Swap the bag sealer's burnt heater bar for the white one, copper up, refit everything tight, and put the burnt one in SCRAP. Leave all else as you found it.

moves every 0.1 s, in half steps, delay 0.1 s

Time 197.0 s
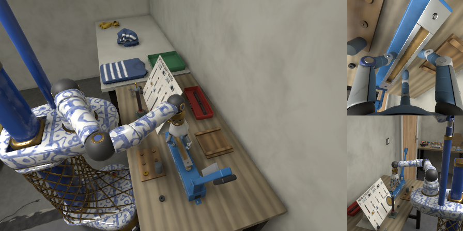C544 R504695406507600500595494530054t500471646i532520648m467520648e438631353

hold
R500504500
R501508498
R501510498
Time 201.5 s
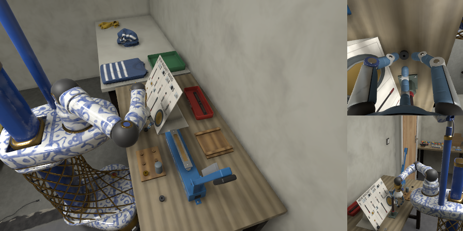C544 R454710450499600500406499534033t500476647i521512647m479512646e454636370

R504520501
R504524501
R502524500
R500520500e498514500
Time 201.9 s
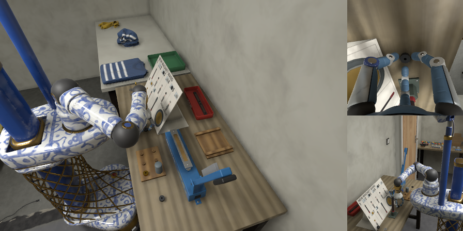C544 R455714451499600500406499534033t500476647i521512647m479512646e455637370

R500516500e498512499
Re498508500
hold
hold
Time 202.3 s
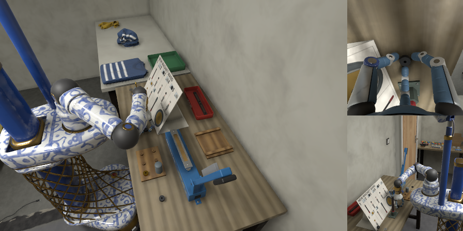C544 R455717451499600500406499534033t500476647i521512647m479512646e454639370

R500500500t500505500i496497500m504498500
R500498500
R502498500t500505500i495497500
Rt500504500i496498500m504498500
R500496500t500503499i496498498m503498499
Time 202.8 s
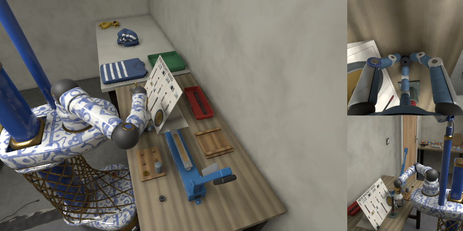C544 R455717451499600500406499534025t500480647i518510647m482510646e454639370

R500494500t500506497i492495496m508496497
R500484500500496500500t500509495i488493493m511494494
R503472497500492500500m511494494
R513462487500482500500i489493494e495470487
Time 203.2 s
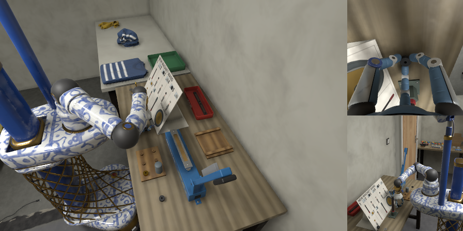C544 R455715451499600500406500533021t500482646i516510646m484509646e454638370

R527456475500472500500e486464477
R542456461500460500500e479456470
R558458451500452500500t500509496i489492494m511494494e473452465
R567454445500444500500t500510495i487491493m513493493e471458464
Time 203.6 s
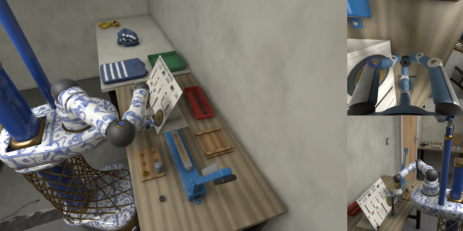C544 R461706445500600500401500513020t500482646i516509646m484509646e452630365

R573450444500440500500t500512495i485490492m515493492
R577454453500442500500t500512494i484490491m515492492e485468487
R578458467498446499500e498482499
R573460477498450499500
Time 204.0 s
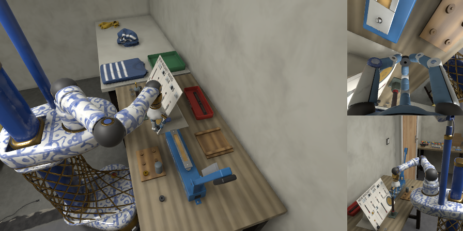C544 R475697435500600500403500475020t500483646i516509646m484509645e446621359

R565466480500456498500
R556476483500462498500
R544486485500468500500e508502508
R531502491500478500500
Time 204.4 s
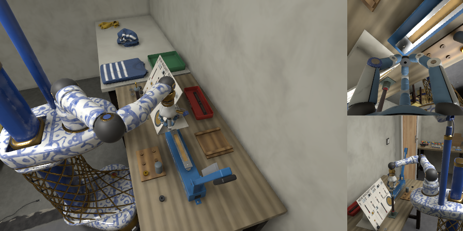C544 R492688429500600500420500440019t500483646i515509646m484509645e447617361

R516516496500488498500t500510495i488491493m513494493
R506514499500494498500t500508497i490493495m511496495
hold
Rm510495495
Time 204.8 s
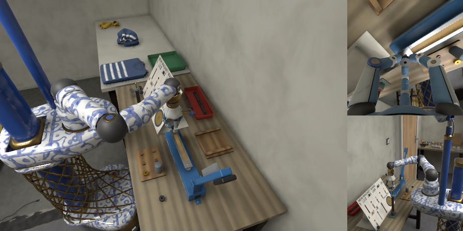C544 R496690428500600500428500431020t500483646i516509646m484509645e448619362

hold
hold
R500504500
R500510500
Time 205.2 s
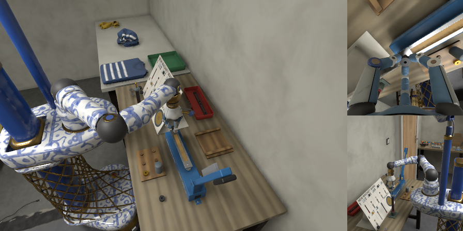C544 R496690428500600500428500431020t500482646i516509646m484509645e448619362

R498510500
R500506500
R500506500
R500506500
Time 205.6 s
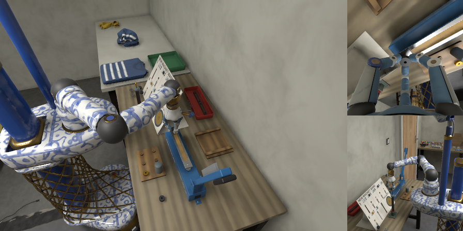C544 R496692428500600500428500431020t500482646i516509646m484509645e448620362

R500506500
R500506500
R500504500
hold
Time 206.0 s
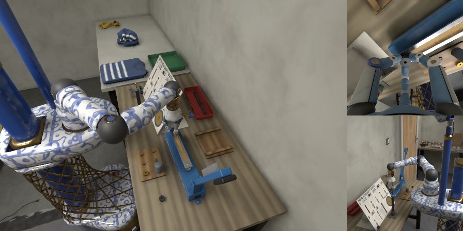C544 R496694428500600500428500431020t500482646i516509646m484509645e449621362

hold
R500500500500544500500e500502500
R500500500500588500500e500502500
R500500500500602500500t500509496i488494494m511494495e500500500
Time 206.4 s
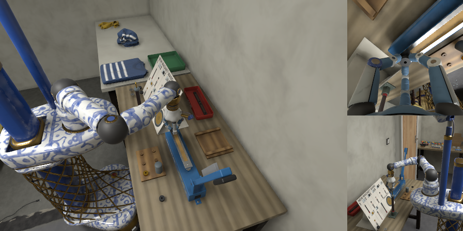C544 R496694428500600500414500449020t500482646i517508646m484509645e449621362

R500500500500602500500t500511495i486493493m512492493e500498500
R500500500500602500500t500512494i484492491m514491492e500498500
R500500500500604500500t500513494m515491492e500498500
R500500500502604500500e500500500
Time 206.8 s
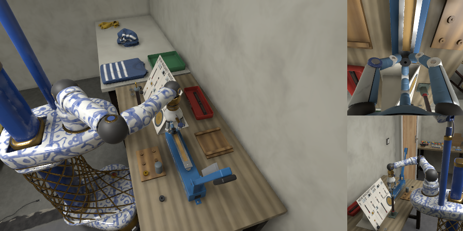C544 R496694428500600500403500525020t500483646i516508646m484509645e449621362

R500500500502602500500t500512494i484492491e500498500
R500500500500602500500e500498500
R500500500500604500500e500498500
R500500500500604500500e500498500
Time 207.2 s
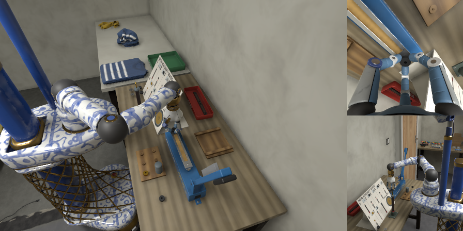C544 R496694428500600500450500586019t500483646i516508646m485509645e449621362

R500500500500602500500e500500500
R500500500502602500500
R500500500502604500500e500498500
R500500502500604500500e502504501
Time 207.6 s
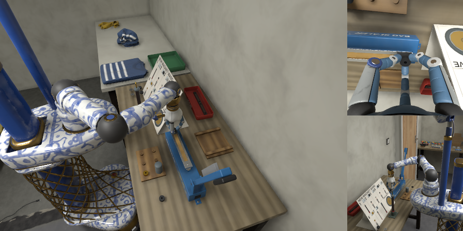C544 R496694427500600500526500597019t500483646i516508646m485509645e449620362

R500500502500602500500
R500500500502602500500e497498497
R500500500502602500500e497504497
R500500500502602500500
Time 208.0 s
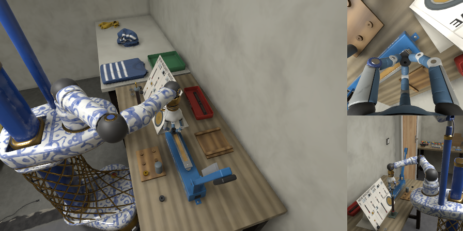C544 R496694428500600501587500549019t500483646i516508646m484509645e449620362

R500500502500604500500i484493492e500498500
R500500502500604500500
R502500500500596500500e500498500
R502500500500560500500
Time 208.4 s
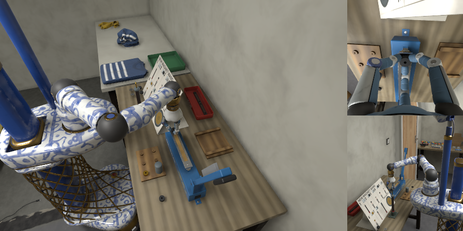C544 R496694428500600500596500474019t500483646i515509646m484509645e449619362

hold
hold
hold
Rt500506497i492496496m508496496
R500498500500494498500t500499500i499500500m501500500
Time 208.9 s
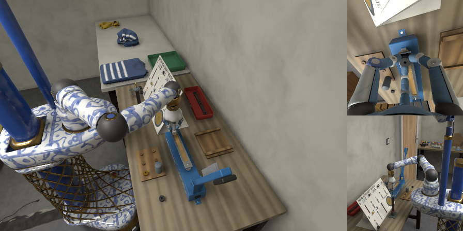C544 R496694428499600500590501457019t500482646i515509646m484509645e449619362

R500496500500486498500i501500500m499500500
R500496500500476500500t500499500i501501500m499501500
R500496500500446500500t500499500i502501500m499501500e500502500
R500498500500414500500t500498500i502501500m498502500e500506500
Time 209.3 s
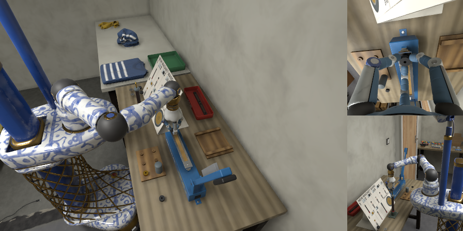C544 R496693428500600500596500472024t500480646i517510646m482509646e449618362

R500498500500400500500e500504500
R500498500500398500500m499501500e500502500
R500500500498398500500t500498500i501501500e500506498
R500500500498398500500i502501500m499501500
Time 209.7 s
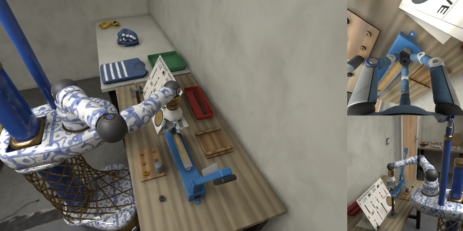C544 R496693428500600501589499545027t500478646i519511646m481511646e448619362

R500500500498398500500t500498500e503500503
R500500500498398500500e500504500
R500500500500398500500e500506500
R500498500500400500500e500502500
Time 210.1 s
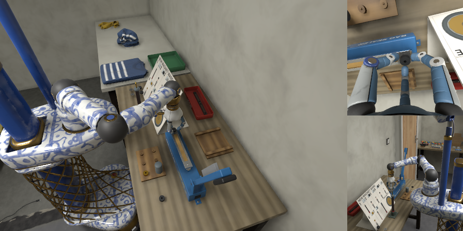C544 R496693428500600500531500595031t500476646i520512646m480511646e449620362

R500498500498400500500e503500503
R500500500498398500500e503502503
R500500500498398500500e500506498
R498500500500398500500
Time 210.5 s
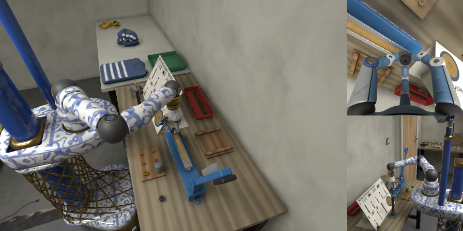C544 R496693428500600500455500589031t500476646i520512646m480511646e449620362

R500500500500398500500e500502500
R500500500498398500500
R500500500498398500500e500500500
R500500500500400500500e500506500
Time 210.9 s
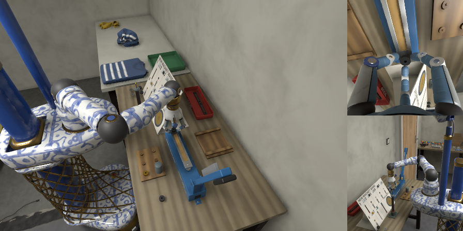C544 R496693428500600500405500532031t500476646i520512646m480511646e449621362

R500502498500400500500
R500502498500398500500e500504500
R500502500500398500500
R500502500500406500500e500504500
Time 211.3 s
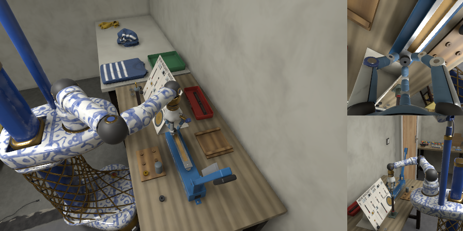C544 R496693428500600500410500456031t500476646i520512646m480511646e449621362

R500500500500442500500
R500500500500480500500
hold
hold
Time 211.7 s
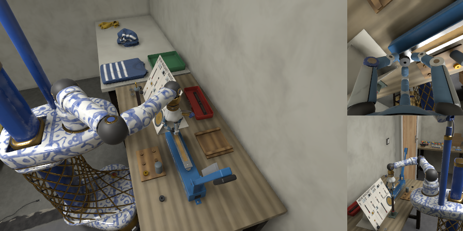C544 R496694428500600500431500427031t500476646i520512646m480511646e449622362

Rt500502500i498499500m501499500
R500498500500502500500t500504500i497498500m503498500
R500498500500504500500t500504500i497498500
R500500500500508500500t500504500i496498500m503498500
R500500500500514500500t500504500m504498500
R500500500500526500500t500503499i496498499m504498499
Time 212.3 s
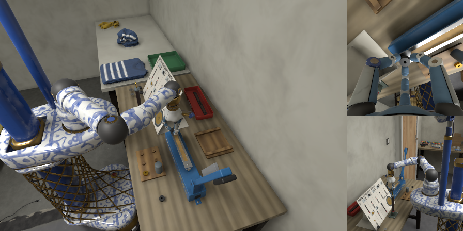C544 R496694428500600500429500430024t500480646i517510646m482510646e449621362

R500500500500558500500t500507496i491495495m510495495e500502500
R500500500500588498500t500511495i485492492m514491492e500506500
R500500500500598498500t500511494i485492491m514491491
R500498500502600500500t500511494i484492491m515490491e500498500
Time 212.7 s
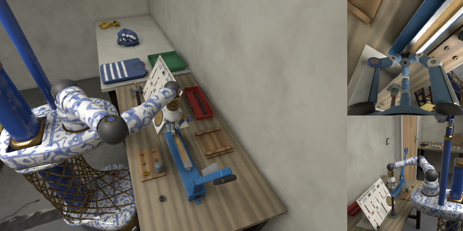C544 R496694428500600500406500465020t500482646i516508646m485510646e449622362

R500498500502602500500t500511495m514490492e500500500
R500498500500602500500e500498500
R500498500500600500500e503500503
R500498500502600500500
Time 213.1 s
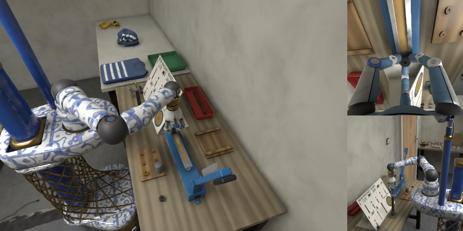C544 R496694428500600500409500541019t500482645i515508645m485509645e449621362

R500498500502602500500e500500500
R500498500500602500500
R500498500500600500500e503502503
R500498500500600500500
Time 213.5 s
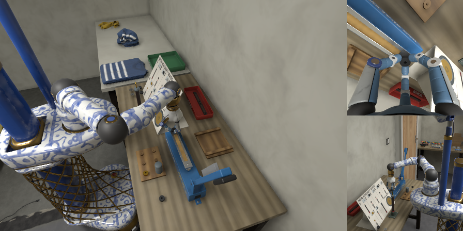C544 R496694428500600500463500593019t500483645i515508645m485509645e449621362

R502498500502602500500e500500500
R502498500502602500500
R500498500502602500500e500496502
R500498500500602500500e500502500
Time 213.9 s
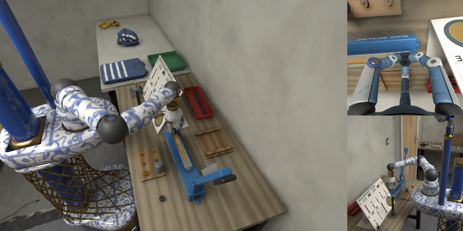C544 R496694428500600501539500592019t500482646i516508645m485509645e449621362

R500498500500600500500
R500498500502600500500e500498500
R500498500502602500500
R500498500500602500500e500500500
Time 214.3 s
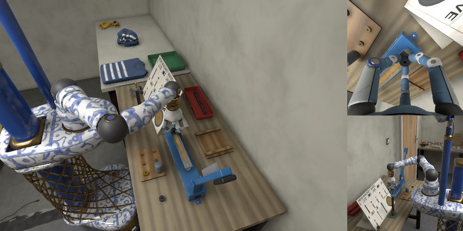C544 R496694428500600500588500548019t500482646i516508645m485509645e449620362

R500498500500600500500
R500498500502594500500i484494492m513490492e498496499
R500498500500558500500
R500498500500520500500
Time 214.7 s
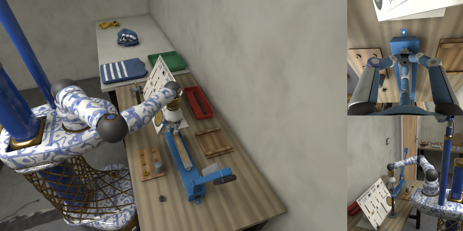C544 R496694428500600501594500465019t500482646i515508645m485509645e449620362

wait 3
Rt500512494i486492492m514491492
R500496500
hold
hold
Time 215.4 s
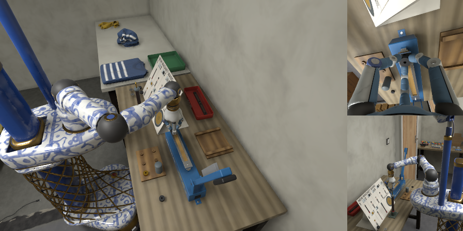C544 R496694428500600501590501457019t500482646i515509645m484508645e449619362

R500494498500498500500t500509496i489494494m511493494
R500494498500494500500t500503498i496498498m504498498
R500494500500488498500t500499500i501500500m499500500
R500492500500476498500t500499500i501501500m499501500e500500500
R500494500500446500500t500499500i501501500m499501500e500508498
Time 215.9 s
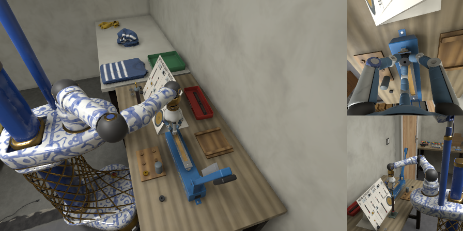C544 R496694428500600501592500461021t500481646i516509646m483508646e449619362

R500496500500414500500t500498500i502501500m498501500
R500500498498400500500m498501500e500502500
R498500500498398500500m499501500
R498500500498398500500t500499500i502501500m499501500e503502503
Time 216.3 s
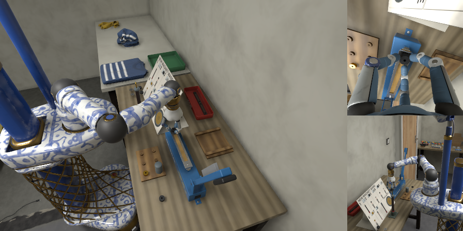C544 R496692428501600501600499508025t500479646i517510646m481509646e448620362

R500500500498398500500t500499500m499501500e500508498
R500500500500398502500t500499500m499502500
R500500500500400500500t500499500i502501500e500502500
R500500500498398500500i501501501e500502500
